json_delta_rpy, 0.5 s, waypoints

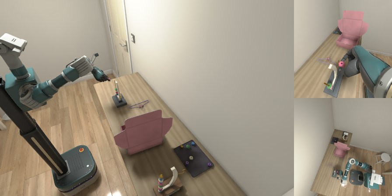R 565 -45 295, 59 -8 -80, -13 -99 0, 10, tips 14 29 124, 15 62 125, 7 45 63, -10 43 55, -22 42 51. Base. Camera 244 -1133 1000, 41 64 -65, 83 -56 -4

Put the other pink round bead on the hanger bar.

{"arm": {"position": {"x": 0.0, "y": 0.7, "z": -0.1}, "rotation": {"roll": 0.1, "pitch": 0.0, "yaw": 0.0}, "grip": 0.00, "thumb": {"thumb_x": 1.6, "thumb_y": 13.0, "thumb_z": -3.8}, "index": {"index_x": 1.9, "index_y": -11.5, "index_z": -3.7}, "middle": {"middle_x": 0.0, "middle_y": 0.0, "middle_z": -0.1}, "ring": {"ring_x": -0.1, "ring_y": 0.3, "ring_z": -0.3}, "little": {"little_x": 0.6, "little_y": -0.7, "little_z": 0.1}}, "base": {"forward": -25.4, "left": 64.5, "turn_left": 1.5}}
